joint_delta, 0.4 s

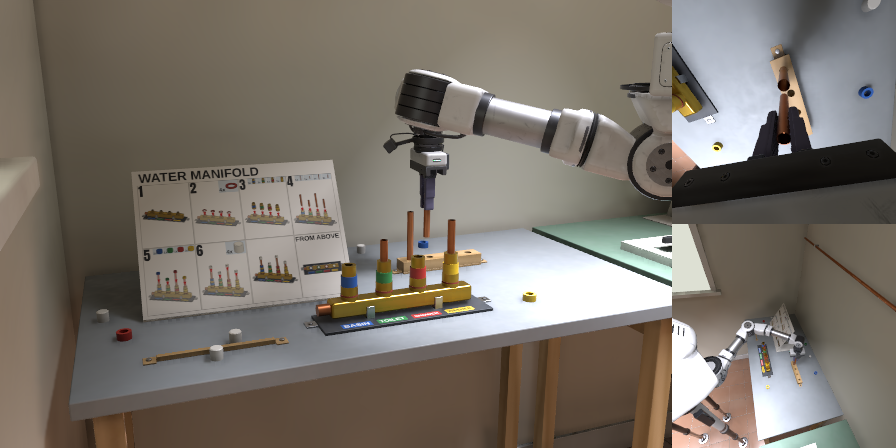R joints -25 104 96 89 76 84 64, 771 -185 978, 1 0 -100, 81 -59 1, 14. Torso joints 666. Base. Camera -32 1021 1292, 65 -72 -24, -75 -66 -2

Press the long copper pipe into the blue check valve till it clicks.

R368532465574470516480486 B500500500
